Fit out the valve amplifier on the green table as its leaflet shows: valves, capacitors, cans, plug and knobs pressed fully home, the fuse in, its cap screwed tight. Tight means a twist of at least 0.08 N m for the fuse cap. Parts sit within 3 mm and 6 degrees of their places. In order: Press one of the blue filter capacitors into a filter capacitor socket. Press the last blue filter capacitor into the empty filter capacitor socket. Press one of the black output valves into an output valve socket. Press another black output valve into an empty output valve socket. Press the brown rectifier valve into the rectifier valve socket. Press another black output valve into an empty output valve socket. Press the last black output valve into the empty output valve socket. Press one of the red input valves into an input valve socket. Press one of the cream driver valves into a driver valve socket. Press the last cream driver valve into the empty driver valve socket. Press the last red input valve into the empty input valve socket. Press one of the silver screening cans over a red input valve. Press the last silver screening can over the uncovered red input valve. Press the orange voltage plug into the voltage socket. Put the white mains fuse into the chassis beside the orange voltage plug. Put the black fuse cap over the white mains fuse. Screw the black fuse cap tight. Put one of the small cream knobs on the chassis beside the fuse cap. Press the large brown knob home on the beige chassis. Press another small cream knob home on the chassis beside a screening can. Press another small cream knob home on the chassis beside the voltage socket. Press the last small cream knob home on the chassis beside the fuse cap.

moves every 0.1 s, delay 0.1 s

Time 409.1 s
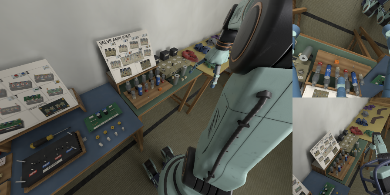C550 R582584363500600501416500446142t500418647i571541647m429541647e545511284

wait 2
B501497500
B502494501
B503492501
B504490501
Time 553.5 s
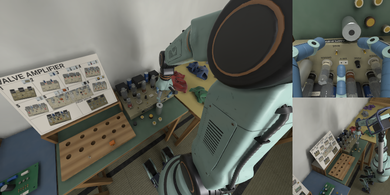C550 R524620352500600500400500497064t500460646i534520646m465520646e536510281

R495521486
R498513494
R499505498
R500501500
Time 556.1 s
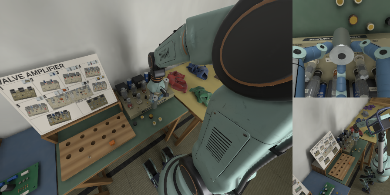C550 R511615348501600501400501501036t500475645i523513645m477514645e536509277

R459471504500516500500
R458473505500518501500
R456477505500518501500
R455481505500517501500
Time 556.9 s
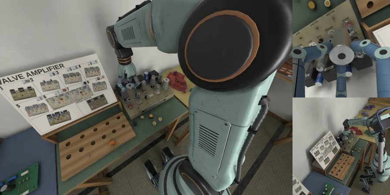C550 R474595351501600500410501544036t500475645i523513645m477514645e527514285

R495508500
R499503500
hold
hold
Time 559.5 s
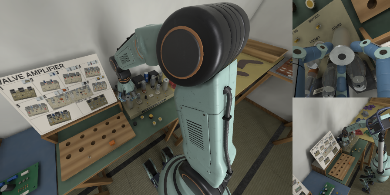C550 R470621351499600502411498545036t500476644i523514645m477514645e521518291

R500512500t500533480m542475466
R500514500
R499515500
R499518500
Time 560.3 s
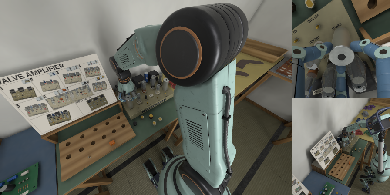C550 R470622351499600502411499545035t500475645i523512645m477513645e521518291

hold
hold
R500499500
hold
R500498500
hold
hold
R500500500
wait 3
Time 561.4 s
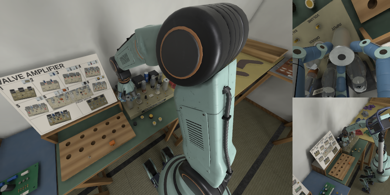C550 R470622351499600502411498545035t500476645i523513645m477513645e521518291

Rt500522489i472484483m529484483
R500499500t500504499i494497499m506497499
R500498500t500498500i501501500m499501500
Rt500497500i503502500m497502500
Rt500494500i505503500m495503500
Rt500492500i506504500m495503500
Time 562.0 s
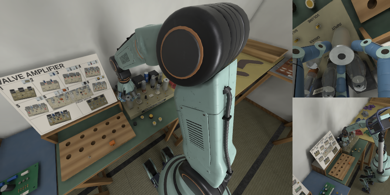C550 R470621351499600502411499545042t500472645i525514646m474515646e521518291

Rt500493501i505503501
hold
hold
R500498499
R500494499
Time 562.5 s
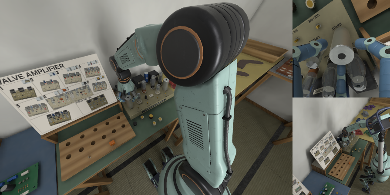C550 R470621351499600502411499545055t500465646i531518646m469518646e521518291

R500488500
R499484497
R496482489
R492485477
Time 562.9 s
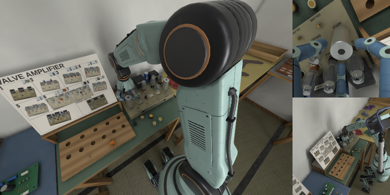C550 R470616350499600502411498545055t500465646i531518646m469518646e522516289

R487493465
R485501456
R484508452499500500500
R483513452
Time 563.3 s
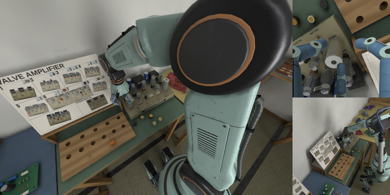C550 R465613336499600502411498545055t500465646i531518646m469518646e525513283

R483515453
R484517453499500500500
R484519454
R484522455498500500500
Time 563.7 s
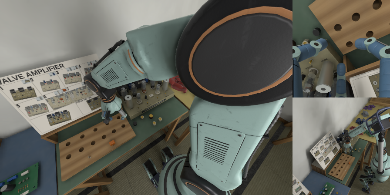C550 R458619315500600502411499545055t500465646i531518646m469518646e524512279

R485525457
R486527459
R488528464
R490526472
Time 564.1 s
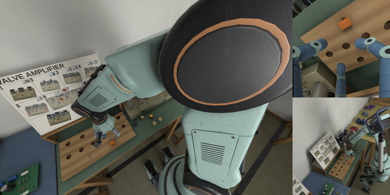C550 R452630296500600500411500545055t500465646i531518646m469518646e518514277

R494522483
R497515493
R500507498
R500502500
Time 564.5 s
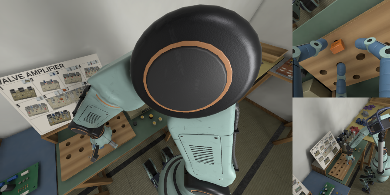C550 R449639287500600500411500545055t500465646i531518646m469518646e511517277

hold
hold
R500507501500499500500t500504500i496498500m503498500
R501513502
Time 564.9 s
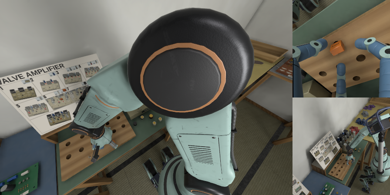C550 R449640287500600500411500545055t500465646i531518646m469518646e511517278

R501514501i496498500m503498500
R500510500t500504500i496498500m503498500
R500505500i496498500m503498500
R500502500501500500500t500504500i496498500m503498500
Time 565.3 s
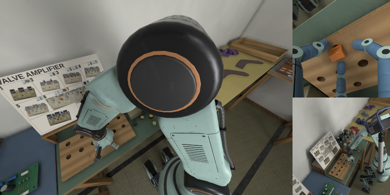C550 R449645288500600500410500544045t500470646i526515646m473515646e508519279

Rt500504500i496498500m503498500
Ri496498500m503498500
Rt500503501i496498500m503499501
Rt500503501i496497500m503499501
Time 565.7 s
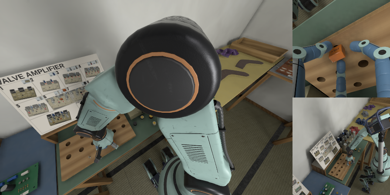C550 R449646288500600501410500544036t500474646i522513646m476513646e507519279

Rt500504500i496497500m504498500
Rt500505500i496497500m505497500
Rt500505500i496498500m505497500
Rt500505500i496498500m504498500
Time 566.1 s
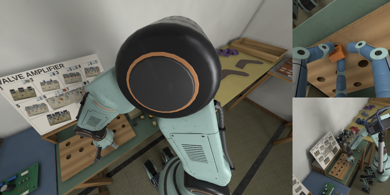C550 R449646288500600500410500544026t500479647i517510647m481511647e507519279

Rt500505500i496498500m505497500
Rt500505500i496498500m505497500
Rt500505500i496498500m505497500
Rt500500499i496497500m500500499
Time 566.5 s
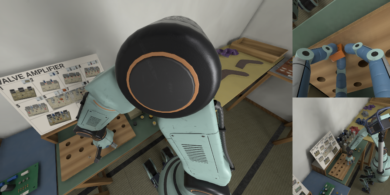C550 R449646288500600500410500544017t500484647i513508647m485509647e507519279

Rt500499499i496497500
R499499500i495497500
R500493500i497499500
R501485501t500505498i494497496m507496497
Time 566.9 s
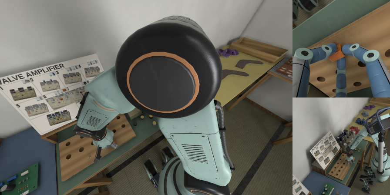C550 R449645288500600500410500544014t500483646i509505647m484509646e507519279

R506476506t500508497i492495494m510494495
R513471513t500509497i492495494m511493495
R523472522t500509496i491495494m511493494
R531476530t500510495i489494493m513492493
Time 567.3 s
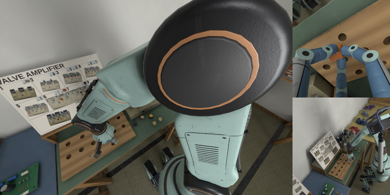C550 R453634292500600500410500544010t500485646i507504645m486509646e515515277

R534481535t500512494i487493492m515490492
R534486537500500499500t500513493i486492490m517489490
R533490538t500515493i484491489m518488489
R533492539
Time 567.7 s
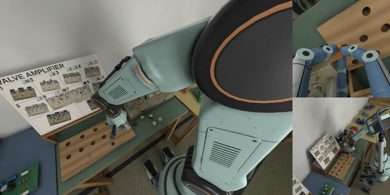C550 R467627307500600500410500544009t500485646i506503645m487509646e528511276

R532493541
R531494543t500514492
R530497543
R529498544
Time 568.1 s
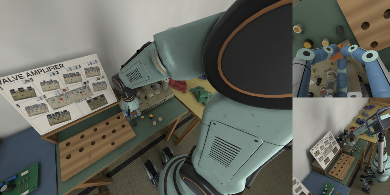C550 R481624325500600500410500544008t500486646i506503645m487509646e532510277

R528499545500500499500
R527501546
R526503547
R525504547i485492490m517487489
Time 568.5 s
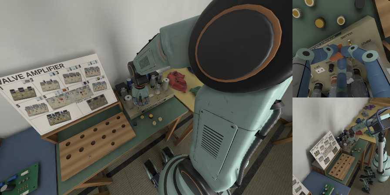C550 R493623345500600499410500544008t500486645i506503645m487509646e531512282

R523506546
R521508546
R518512544
R515515538501501500500
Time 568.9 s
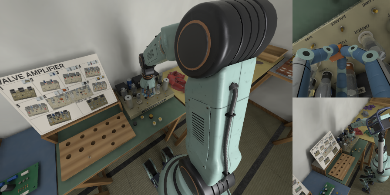C550 R502626365500600499410501544008t500486645i506504645m487509646e529517294

R510515526
R506514514m518486488
R502508505
hold
